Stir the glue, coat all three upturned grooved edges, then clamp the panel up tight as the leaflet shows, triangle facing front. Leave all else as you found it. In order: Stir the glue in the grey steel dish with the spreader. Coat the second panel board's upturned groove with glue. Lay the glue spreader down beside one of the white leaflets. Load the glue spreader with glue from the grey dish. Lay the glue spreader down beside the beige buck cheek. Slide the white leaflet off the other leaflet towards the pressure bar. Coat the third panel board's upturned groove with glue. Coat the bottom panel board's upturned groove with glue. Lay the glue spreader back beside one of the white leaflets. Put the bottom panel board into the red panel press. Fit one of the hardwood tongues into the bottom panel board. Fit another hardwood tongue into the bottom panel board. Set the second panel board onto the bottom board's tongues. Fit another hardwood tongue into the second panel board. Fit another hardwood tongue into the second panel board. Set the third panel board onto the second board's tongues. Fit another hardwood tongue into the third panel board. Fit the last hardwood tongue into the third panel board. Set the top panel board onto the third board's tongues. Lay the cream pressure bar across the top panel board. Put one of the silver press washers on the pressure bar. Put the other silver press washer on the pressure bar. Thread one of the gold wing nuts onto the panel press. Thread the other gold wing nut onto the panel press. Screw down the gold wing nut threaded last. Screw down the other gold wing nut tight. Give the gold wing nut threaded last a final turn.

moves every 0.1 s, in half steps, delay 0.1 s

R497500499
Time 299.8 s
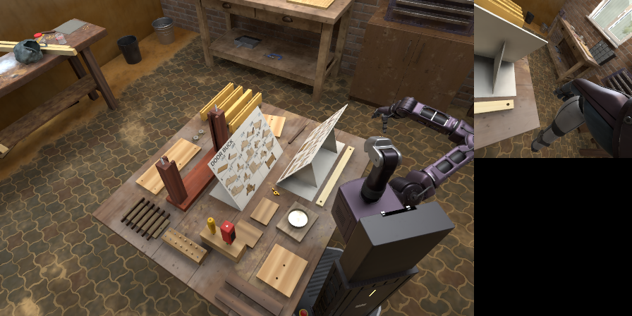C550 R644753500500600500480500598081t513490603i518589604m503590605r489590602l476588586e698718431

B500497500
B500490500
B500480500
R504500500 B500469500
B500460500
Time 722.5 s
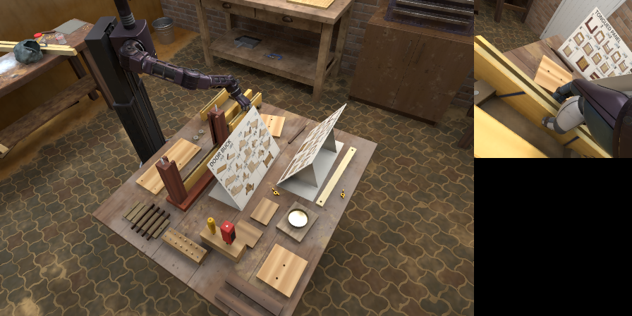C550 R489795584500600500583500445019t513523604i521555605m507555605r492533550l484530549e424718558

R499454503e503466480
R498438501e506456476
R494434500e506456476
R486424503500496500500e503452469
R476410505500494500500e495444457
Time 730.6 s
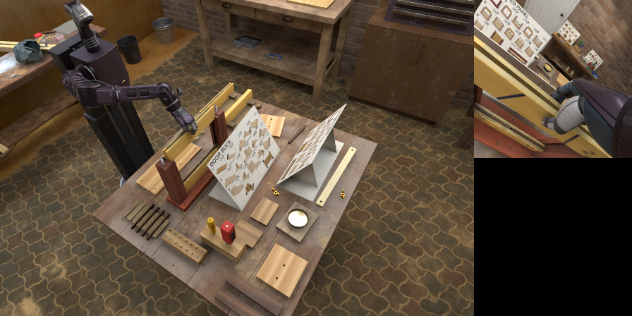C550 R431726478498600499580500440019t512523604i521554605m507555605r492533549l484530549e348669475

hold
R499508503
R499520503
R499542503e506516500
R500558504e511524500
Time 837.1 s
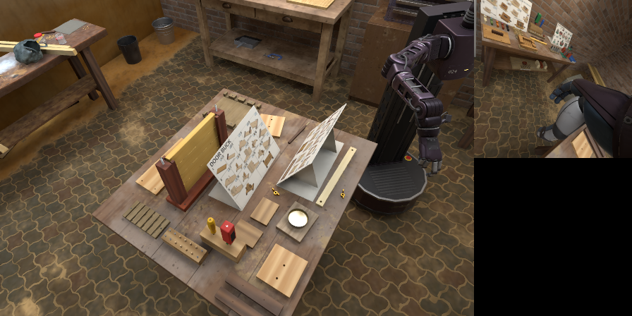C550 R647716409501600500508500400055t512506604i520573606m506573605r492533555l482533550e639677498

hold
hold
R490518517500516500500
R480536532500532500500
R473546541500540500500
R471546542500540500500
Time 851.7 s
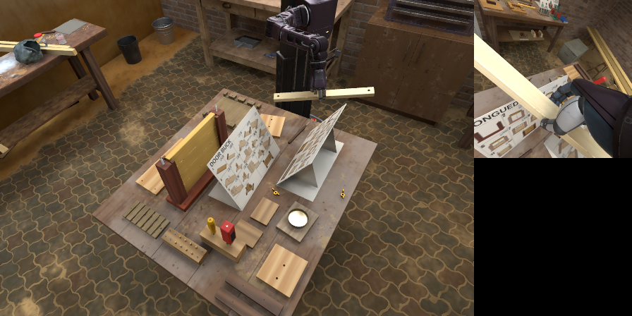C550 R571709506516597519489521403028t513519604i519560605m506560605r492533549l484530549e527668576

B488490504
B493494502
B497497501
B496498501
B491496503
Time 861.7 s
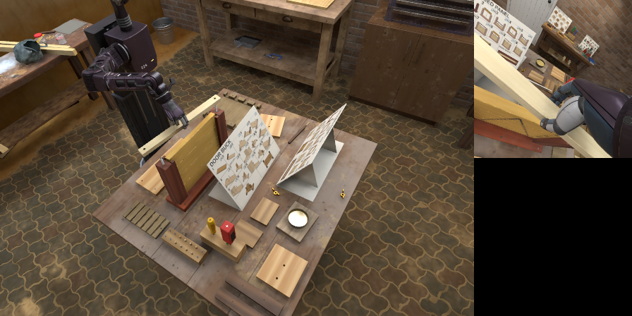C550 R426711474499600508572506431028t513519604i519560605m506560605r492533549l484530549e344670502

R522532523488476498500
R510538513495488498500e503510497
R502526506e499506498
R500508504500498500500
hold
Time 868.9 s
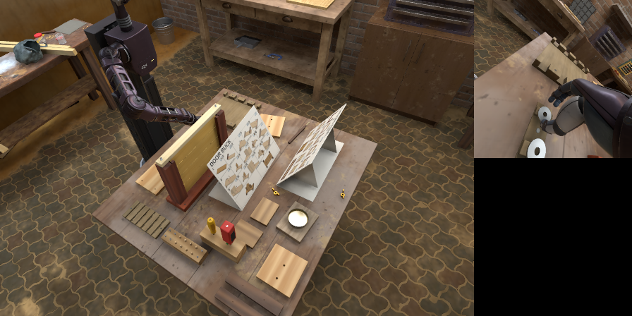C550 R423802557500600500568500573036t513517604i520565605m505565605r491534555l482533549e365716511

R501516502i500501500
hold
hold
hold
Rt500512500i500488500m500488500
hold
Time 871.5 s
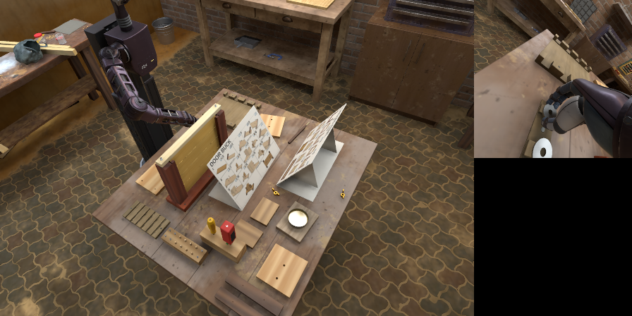C550 R423805557500600500568500573022t513522604i521556605m506557605r492533550l483531547e366719512

R502450499
R507426486500502500500
R514416475500504500500e484446476
R522404463500504500500e484436476
R524396458500504500500
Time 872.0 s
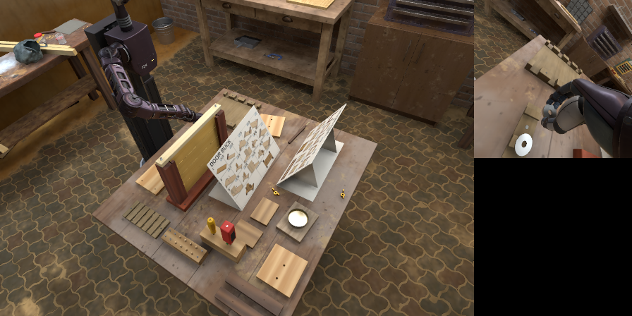C550 R425788552500600499570500572022t513522604i521556605m506557605r492533550l483531547e363707507

R526392457500504500500
R527392459500504500500
R526392462501504502500
R526392464501504502500e491448493
R528390463500504500500e490448496
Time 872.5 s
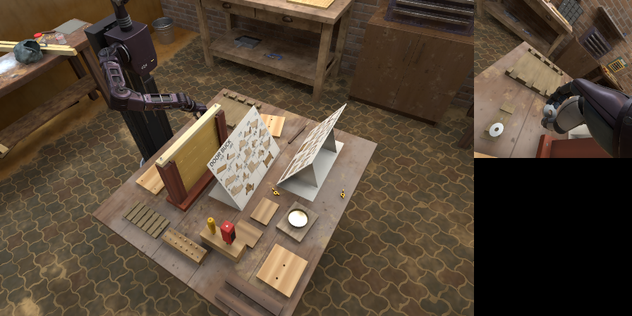C550 R431764542500600500572500570022t513522604i521556605m506557605r492533550l483531547e359697503

R529388465500504500500e493450499
R528390467e503456503
R530390468500502500500e507456506
R533392469500502500500e515456511
R537394468
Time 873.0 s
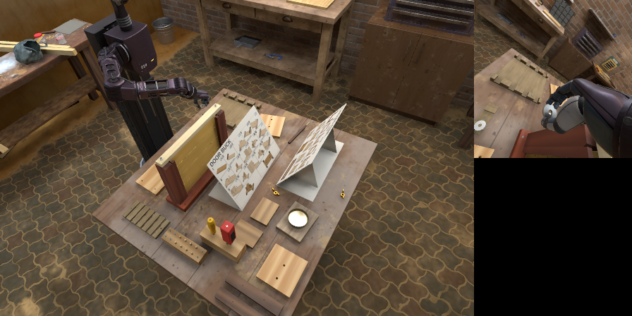C550 R439736533500600500574500568022t513522604i521556605m506557605r492533550l483531547e358685503

R544396465500502500500
R552408458499502498500
R563442447497504499500
R568480443
R550518458
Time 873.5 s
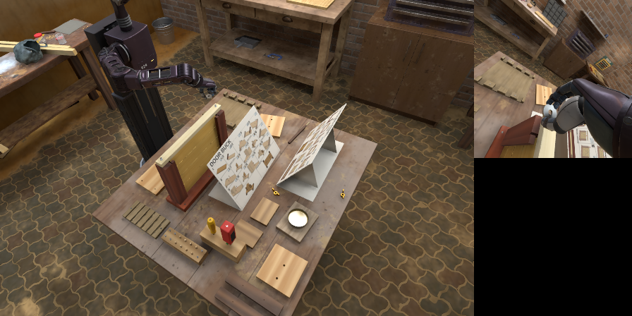C550 R453716520500600500575500566022t513522604i521556605m506557605r492533550l483531547e373679512

R525538481
R505532496496500500500
hold
R499500503
hold
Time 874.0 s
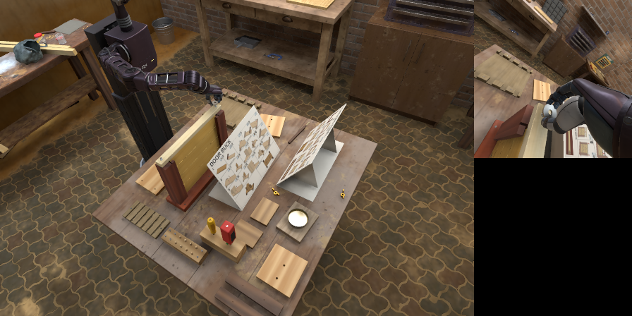C550 R456721517500600499575501566022t513522604i521556605m506557605r492533550l483531547e377682514

hold
R500504504
R500508504501502502500
R500510504
R500508504e503496501
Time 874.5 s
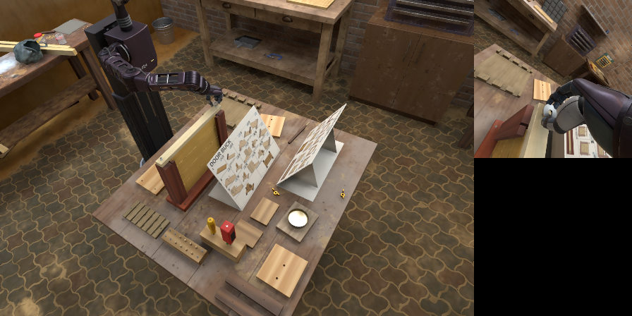C550 R457722517499600499576501566022t513522604i521556605m506557605r492533550l483531547e377682514

R499508503
R499506503
R499508503
R499506503
hold
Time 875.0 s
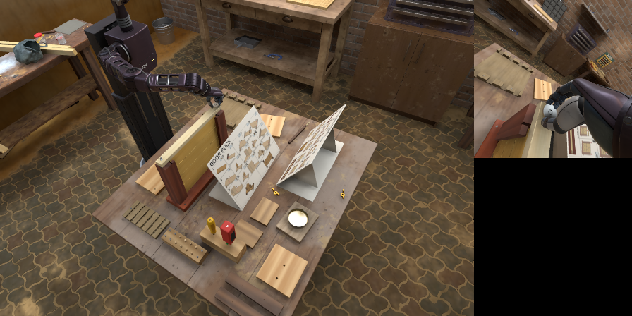C550 R457724517499600499576501565022t513522604i521556605m506557605r492533550l483531547e377682514

R500500504
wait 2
Rt500506499i500498500m500497499l500500501
Rt500501500i500501500m500499500l500500501
Rt500498500i500503500m500502500l501500500
Rt500496500i500505500m500504500l501500500
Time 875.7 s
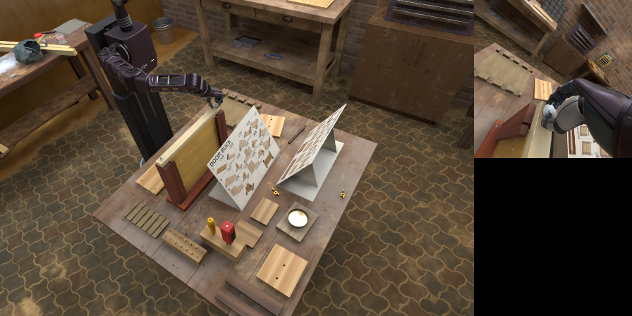C550 R457725517499600499576501565024t513520605i521556605m506558605r492533550l483531548e377683514

Rt500494500i500508500m500507500r500500501l500501500
Rt500494500i500506500m500508500r500500502l499501501
Rt500495500m500507500l499501502
Ri499501500r500500502l500501502
Rm500499500r500500502
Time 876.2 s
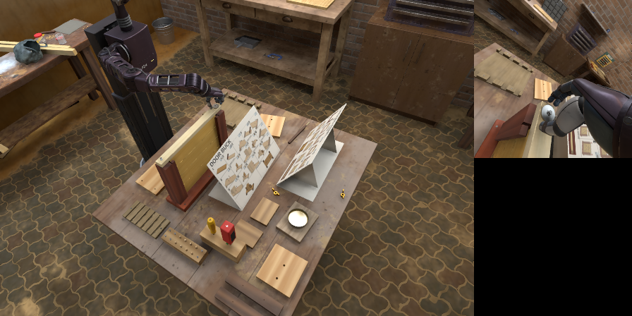C550 R457725517499600499576501565038t513514605i521564605m506566605r492533552l482532549e377683514

Rm500497500
Rr500500502
hold
Rt500500499
R499496503t500497500i500503500m500503500r500501501
R499478503t500498500
R497456508i500502500
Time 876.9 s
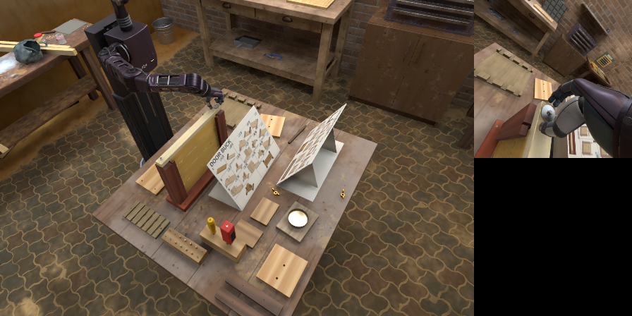C550 R457725517499600499576501565039t513513604i520565605m506564605r492533555l482533550e377683514

R482452531499496498500
R466468555497494499500
R449506566
R442546564500496500500e440504464
R443578555e446516468
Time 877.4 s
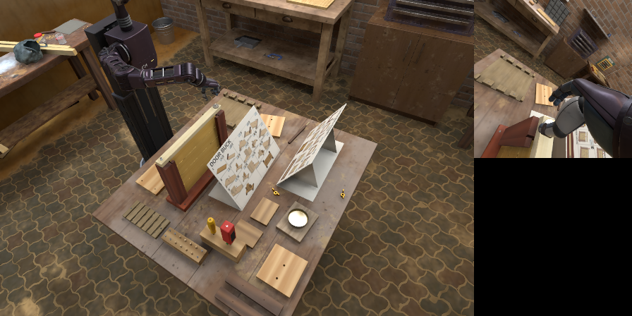C550 R451718525500600497574502567042t512512604i520567605m506567605r492534555l482533550e370678510

R447594545502496499500
R451602535
R454602529500498500500
R457600526500498500500
R457602526e478540489
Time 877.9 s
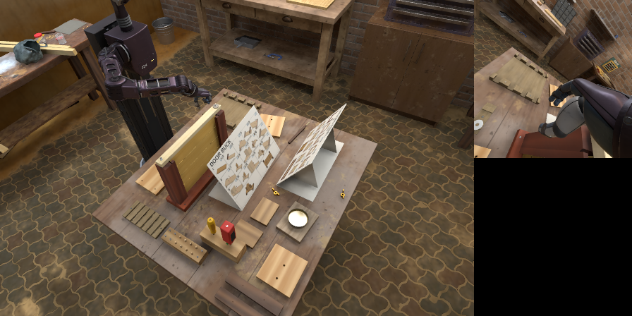C550 R438740535501600498572501569042t512512604i520567605m506567605r492534555l482533550e359685504

R458602523502498499500e486540491
R460604523502496499500
R459604521
R459606521501496502500
R458604519e493552503
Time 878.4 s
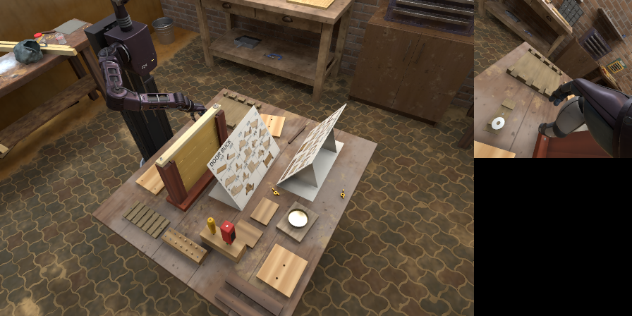C550 R427769541501600499571500571042t512512604i520567605m506567605r492534555l482533550e355700502

R458604519500496500500e496550506
R458604519500496500500e495554509
R462596518500496500500e496556510
R475562512e494538507
R490524506e497516503
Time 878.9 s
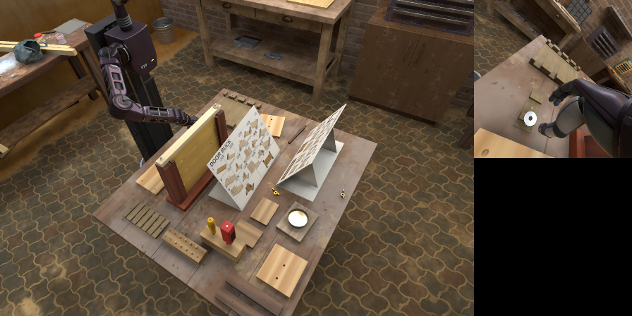C550 R418792544500600500568500573042t512512604i520567605m506567605r492534555l482533550e354710504

R499502503500500500500e498504501
hold
hold
hold
R500516500
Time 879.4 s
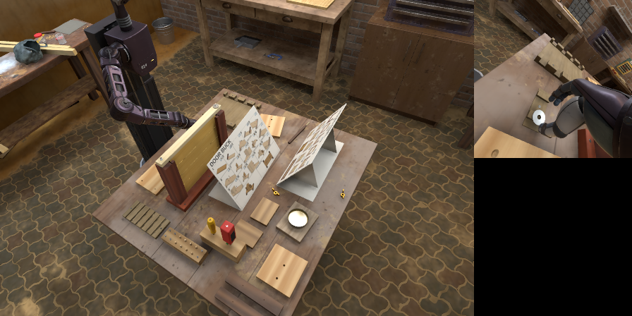C550 R416796545500600500568500573042t512512604i520567605m506567605r492534555l482533550e354713504

R501532502
R499538503
R499530503
R499528503
R499524503
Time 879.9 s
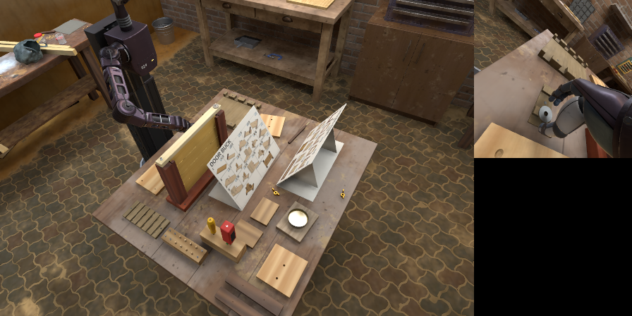C550 R416803545500600500568500573042t512512604i520567605m506567605r492534555l482533550e354719506

R501516502
hold
hold
hold
Rt500513500i500488500m500488500
hold
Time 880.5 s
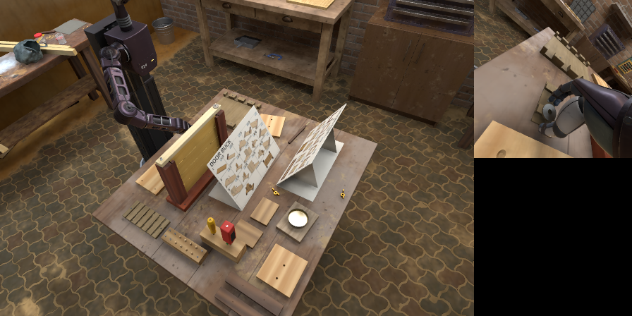C550 R416806545500600500568500573042t512512604i520566605m506567605r492534555l482533550e354720507

Rt500512500i500489500m500489500
Rt500504499i500498499m500499499
Rt501508498i499498499m500498499r500500498l500500498
Rt501512496i499496498m499496497
Rt501511497m499495498r500500497l501500498
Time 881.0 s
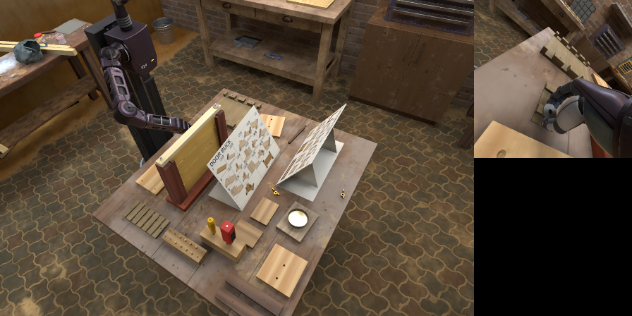C550 R416806545500600500568500573023t513522604i520557605m505558605r492534554l482533549e354720507

Rt501511497i499493498m500493498l501500498
Rr500500498
Rr500500498l500500498
Rr500500498l500500498
Rr500500498l501499501
hold
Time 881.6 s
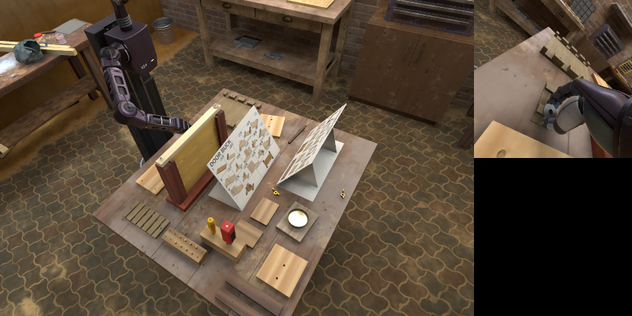C550 R416806545500600500568500573022t513522604i520557605m506557605r492534551l483533546e354720507

hold
hold
Rl501499501
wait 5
R499476503e501478491
R499452496500502500500e493462483
R497432475502510499500e475450476
R492428454506518498500e455452473
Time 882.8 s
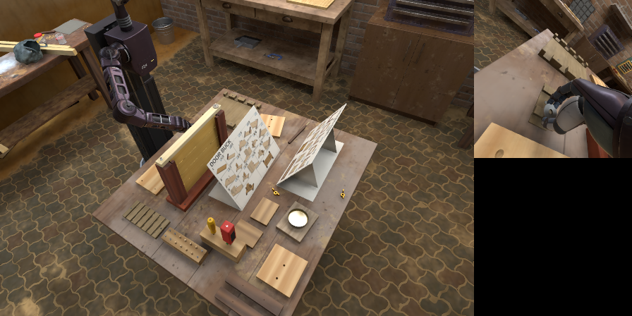C550 R416800544500600500569500572022t513522604i520557605m506557605r492534550l484531548e353714504

R489424435506524498500
R487420425506528498500
R486416422506532498500
R483416421506534500500
R482416423504532499500
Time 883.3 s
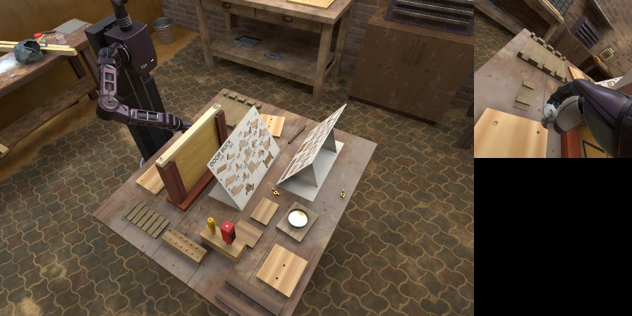C550 R413780526503600504584495554022t513522604i520557605m506557605r492534550l484531548e336703499

R480416424502532499500
R480414424500532500500e445452496
R481414426501532502500e446454500
R481414426500532500500
R480414424498534501500
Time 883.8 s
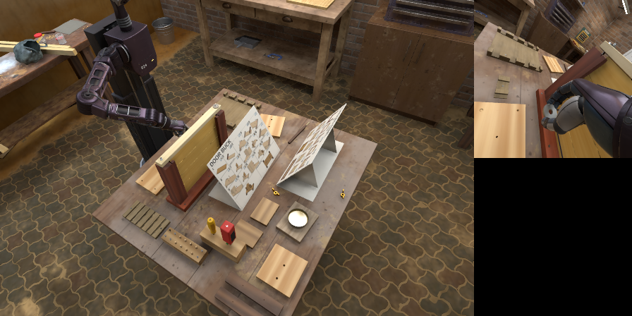C550 R409759506504600505596494529022t513522604i520557605m506557605r492534550l484531548e322692498

R478416425496534501500
R480414424496534501500
R481416421497534503500
R483418421497536503500
R484420418496536501500
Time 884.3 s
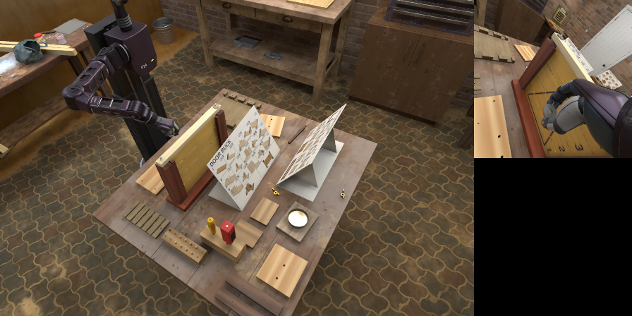C550 R404738486504600502600496499022t513522604i520557605m506557605r492534550l484531548e314687499

R487424415496536501500
R490428411494538502500e515470500
R496434409495538504500
R502442402495538504500
R508456397495538504500
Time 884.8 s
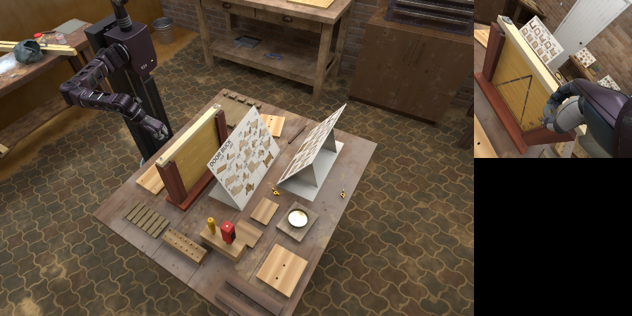C550 R401721466503600498596497471022t513522604i520557605m506557605r492534550l484531548e317682499

R518478394497536503500
R525500397498532505500
R524524430497520503500
R515536468496510501500
R503528492
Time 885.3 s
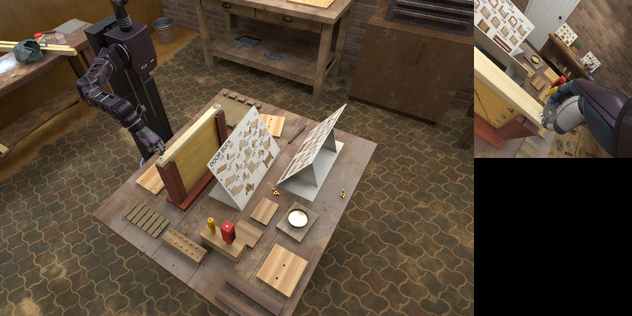C550 R405717441499600498584499446022t513522604i520557605m506557605r492534550l484531548e336679499

hold
hold
R501500504
hold
hold
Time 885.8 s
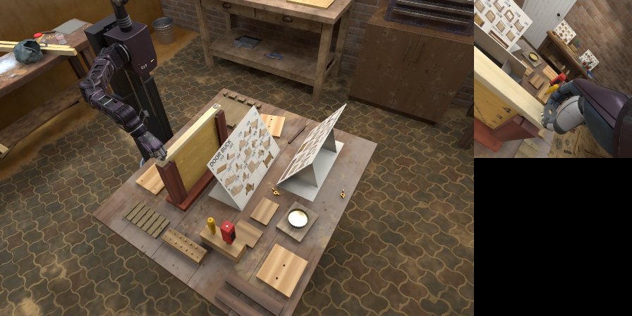C550 R405721440499600496583499445022t513522604i520557605m506557605r492534550l484531548e337681499

R500502504501500502500
R500508504
R500510504499500503500
R501508504
R499506503
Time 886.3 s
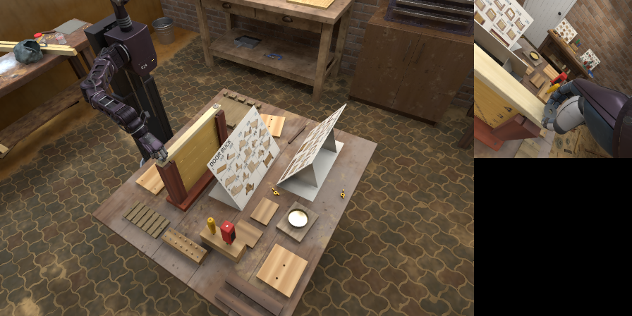C550 R405723440498600496583500445022t513522604i520557605m506557605r492534550l484531548e337682499

R500506504
R500506504
R500506504
R499504503
hold
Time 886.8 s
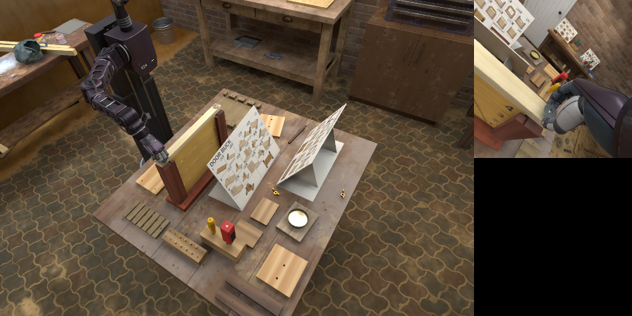C550 R406725440498600496583500445022t513522604i520557605m506557605r492534550l484531548e337682499

hold
Rt500506499i500497499m500497499l500500501
Rt500501500i500499500m500499500l500500501
Rt500498500i500502500m500502500l501500500
Rt500496500i500504500m500504500l500500499
Rt500496500i500505500m500505500
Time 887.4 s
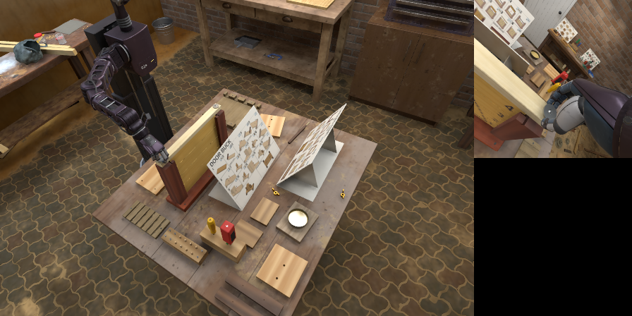C550 R406725440498600496583500445025t512520604i520557605m506558605r492534550l483531548e337682499

hold
Rt500498500r500500502l500501501
Rt500498500i500501500l500501502
Ri500501500l500501502
Rr500500502l500501502
Rl500501500
Ri500501500r500500502l500501500
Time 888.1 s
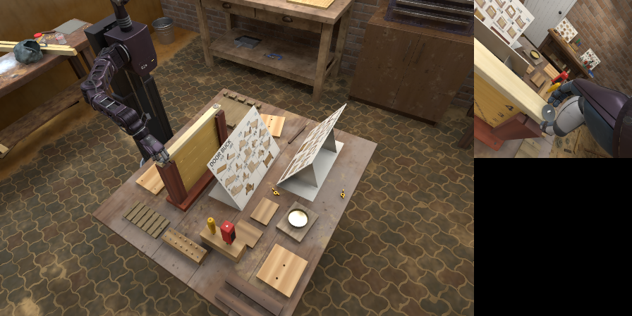C550 R406725440498600496583500445035t512515604i520563605m506563605r492534553l482532549e337682499

Rl500501500
Rr499500502
hold
R500498504
Rr500500501
R498498505
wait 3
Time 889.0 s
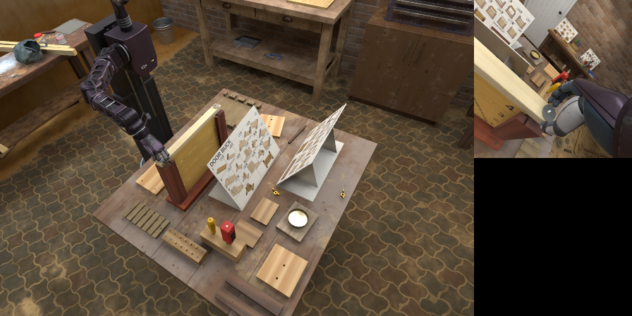C550 R405725440498600496583500445036t512515604i520564605m506563605r492534555l482533550e337682499

R499474503t500496500i500503500m500504500
R501446502e509474505
R501414504e514460509
R500404506
R500430504
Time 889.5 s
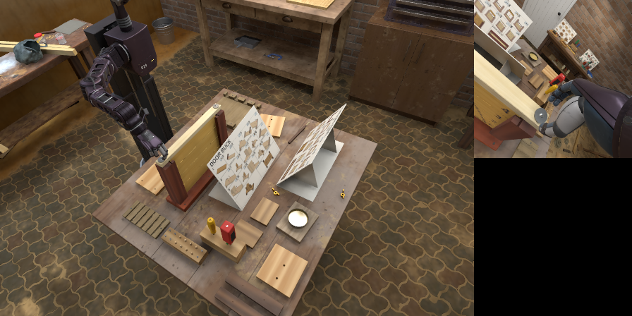C550 R406714440498600496583500445042t512512604i520566605m506567605r492534555l482533550e339676500

R500470504
hold
hold
hold
B500501499
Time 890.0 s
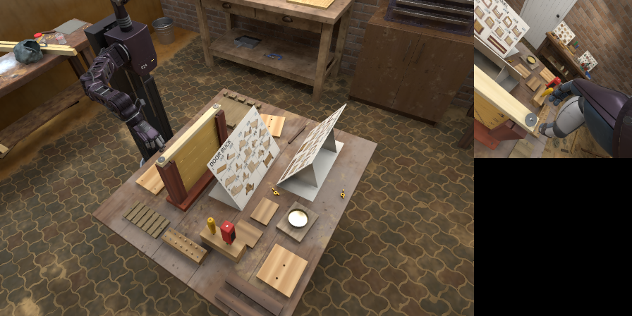C550 R405708440498600496583500445043t512512604i520566605m506567605r492534555l482533550e340674500

B499506498
B497513495
B496520492
B495527490
B494533488
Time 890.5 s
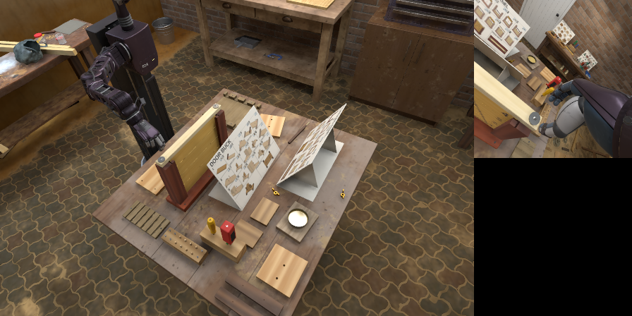C550 R405708443498600496582500443043t512512604i520566605m506567605r492534555l482533550e340674505

B492539485
B491544483
B490550481
B490554479
B489559477
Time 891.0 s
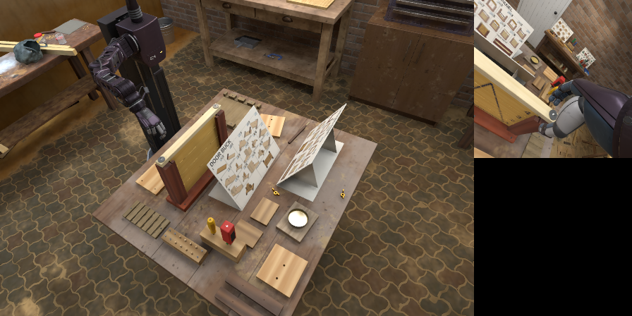C550 R404708463497600496579500438043t512512604i520566605m506567605r492534555l482533550e344674531

B489563475
B488566474
B488568474
B487571473
B487572472
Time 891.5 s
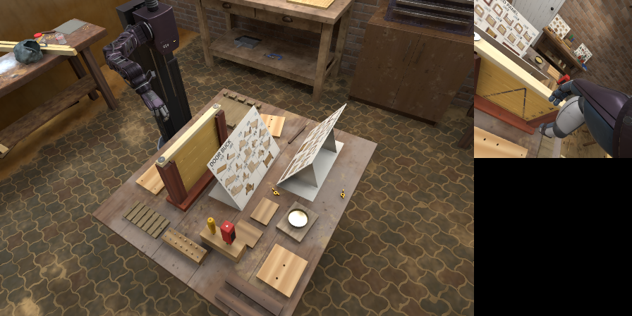C550 R404708486497600497573500432043t512512604i520566605m506567605r492534555l482533550e349674556

B487573472
B487573472
B487572472
B487571472
B487569473
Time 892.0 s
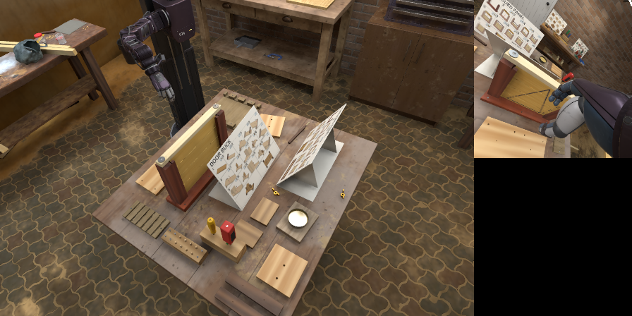C550 R407707519497600497565500424043t512512604i520566605m506567605r492534555l482533550e362675598

B488567474
B489564476
B489560477
B489556478
B490550481
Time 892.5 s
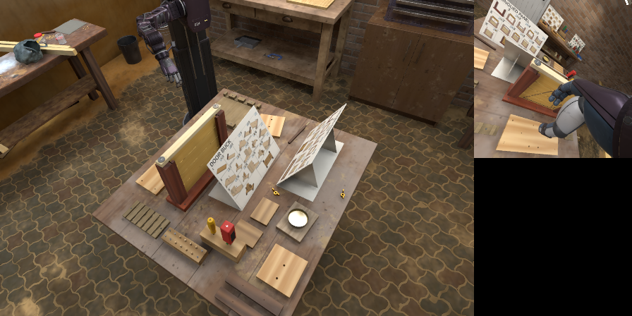C550 R412708542496600497558500419043t512512604i520566605m506567605r492534555l482533550e372675621

B492545483
B493539485
B494534487
B494527489
B496521492
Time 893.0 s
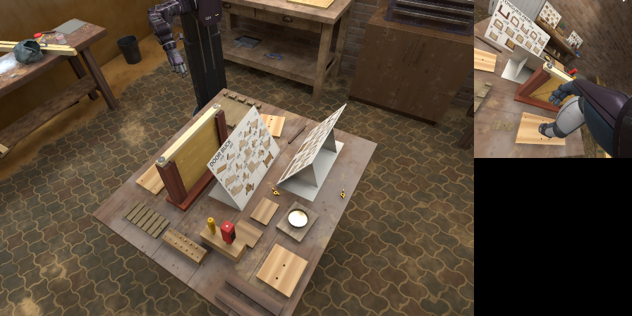C550 R416708559496600497553500415043t512512604i520566605m506567605r492534555l482533550e382675641

B497514494
B498507497
B500503499
B504504498
B509508496
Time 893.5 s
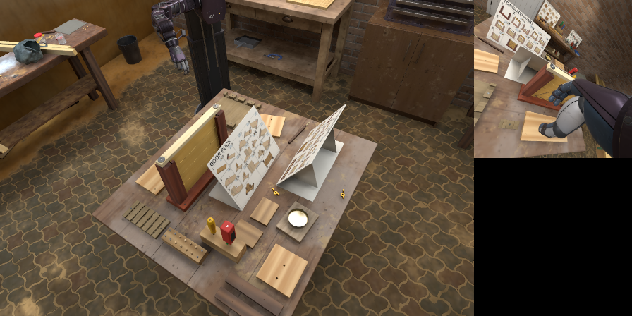C550 R417708564496600498551500414043t512512604i520566605m506567605r492534555l482533550e385675646

B513512494
B517516492
R505498502 B521519489
B525523487
B528527486
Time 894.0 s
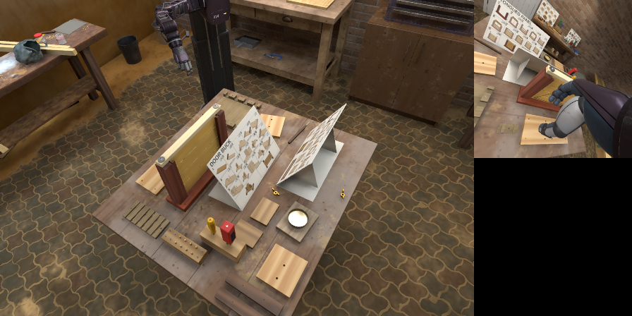C550 R423707562496600497549500413043t512512604i520566605m506567605r492534555l482533550e392674644

B531530484
B535533482
B539536480
B542538479
B545541478
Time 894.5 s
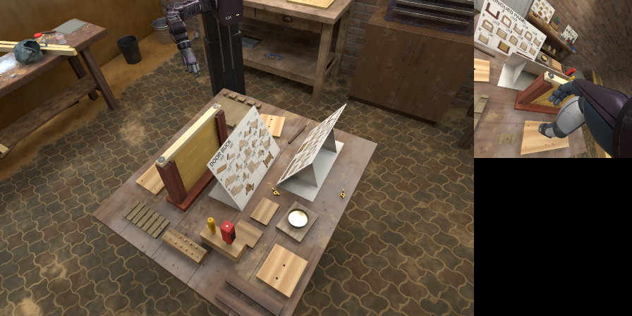C550 R433707556496600498544500410043t512512604i520566605m506567605r492534555l482533550e408674640

B547543477
B550546475
B551547474
B553548473
B554549473
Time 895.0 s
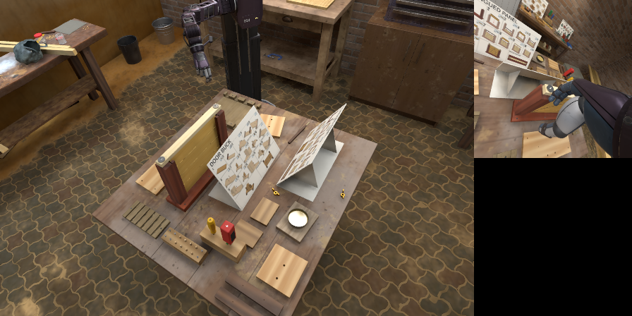C550 R449707545496600498536500407043t512512604i520566605m506567605r492534555l482533550e431674632

B555551472
B556551472
B556551472
B555551472
B555551472
